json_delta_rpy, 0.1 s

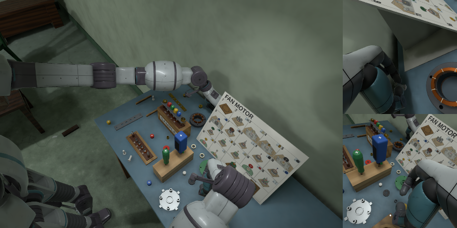R 534 -360 200, -30 7 -95, 77 61 -20, 8, tips 24 38 133, 26 78 136, 9 54 92. L 896 -31 41, 22 9 -97, -37 93 1, 0, tips 24 -43 133, 28 -69 135, 9 -54 87. Base. Camera 286 -554 999, 32 53 -79, 84 -55 -2

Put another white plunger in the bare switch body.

{"left": {"position": {"x": -9.5, "y": 11.1, "z": 15.0}, "rotation": {"roll": -0.1, "pitch": -0.1, "yaw": 1.6}}}
